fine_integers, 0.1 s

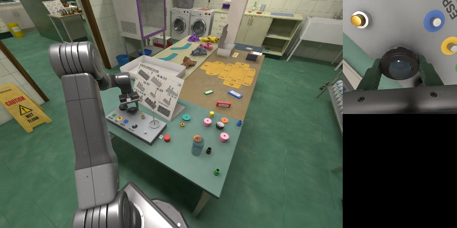R 488 -426 76, 0 0 -100, 49 87 0, 56. Base. Head -52 45. Camera -119 -66 696, 43 -56 -71, -79 -62 0
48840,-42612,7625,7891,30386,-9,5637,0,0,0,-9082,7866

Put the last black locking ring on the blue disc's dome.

48858,-42654,7653,7437,30026,-101,4681,5,-3,0,-9075,7862
